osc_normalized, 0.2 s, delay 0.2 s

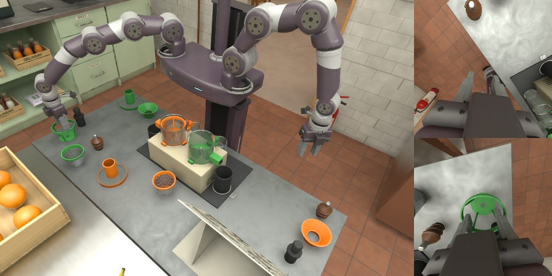R 549 -417 77, -1 1 -100, 4 -100 -1, 54. L 22 524 199, 0 1 -100, 73 -68 -1, 42. Base. Camera 813 687 903, -56 -47 -68, -67 74 4

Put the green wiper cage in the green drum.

[-0.004, 0.005, -0.008, 0.000, 0.000, 0.000, -0.65, 0.000, 0.000, 0.000, 0.000, 0.000, 0.000, 0.11, 0.000, 0.000, 0.000]
